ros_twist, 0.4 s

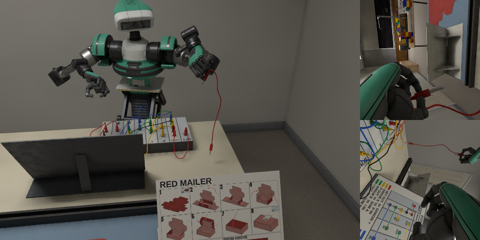R 557 -63 307, 83 11 -55, -10 99 4, 18, tips 17 24 106, 17 70 108, 6 43 74, -10 40 66, -22 39 60. L 604 460 454, 22 68 -70, -95 30 -1, 2, tips 17 -34 107, 19 -57 109, 6 -46 63, -10 -43 55, -22 -42 51. Base. Camera 1843 513 924, -87 -12 -48, -14 99 0

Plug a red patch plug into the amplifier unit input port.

right_twist: {linear: {x: 0.002, y: 0.000, z: -0.001}, angular: {x: 0.00, y: 0.00, z: 0.00}}
right_gripper: {position: 0.018}
right_thumb: {thumb_x: 0.000, thumb_y: 0.000, thumb_z: 0.000}
right_index: {index_x: 0.000, index_y: 0.000, index_z: 0.000}
right_middle: {middle_x: 0.000, middle_y: 0.000, middle_z: 0.000}
right_ring: {ring_x: 0.000, ring_y: 0.000, ring_z: 0.000}
right_little: {little_x: 0.000, little_y: 0.000, little_z: 0.000}
left_twist: {linear: {x: 0.000, y: 0.000, z: 0.000}, angular: {x: 0.00, y: 0.00, z: 0.00}}
left_gripper: {position: 0.000}
left_thumb: {thumb_x: 0.000, thumb_y: 0.000, thumb_z: 0.000}
left_index: {index_x: 0.000, index_y: 0.000, index_z: 0.000}
left_middle: {middle_x: 0.000, middle_y: 0.000, middle_z: 0.000}
left_ring: {ring_x: 0.000, ring_y: 0.000, ring_z: 0.000}
left_little: {little_x: 0.000, little_y: 0.000, little_z: 0.000}
cmd_vel: {linear: {x: 0.000, y: 0.000}, angular: {z: 0.000}}
